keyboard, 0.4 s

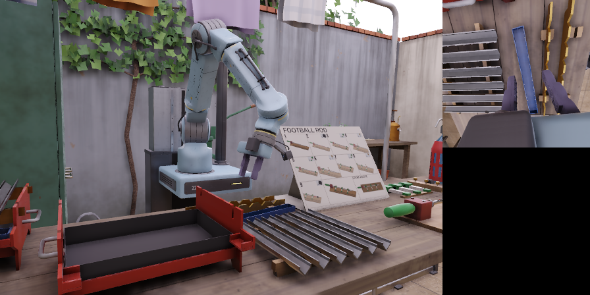R 91 157 797, -28 94 -20, -58 0 81, 40. Camera 295, 0 10 99, 100 -2 0

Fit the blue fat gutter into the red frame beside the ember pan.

> d41 f67 w26 k1 j1
